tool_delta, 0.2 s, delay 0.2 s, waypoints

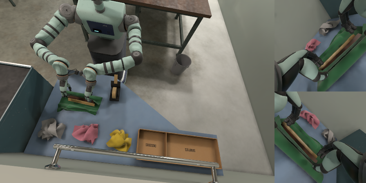R -379 821 364, 4 100 0, -15 0 -99, 25, tips 13 22 104, 18 58 105, 3 60 105. L -233 821 339, 0 100 0, 17 0 99, 25, tips 13 -21 104, 18 -57 105, 3 -60 105. Base. Camera 875, 10 90 43, 99 -11 0

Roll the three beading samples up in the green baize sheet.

R500503517500500500499t500500500i500498500m500498500 L500494516500500500495t499496499i500502500m500504500 B500500500
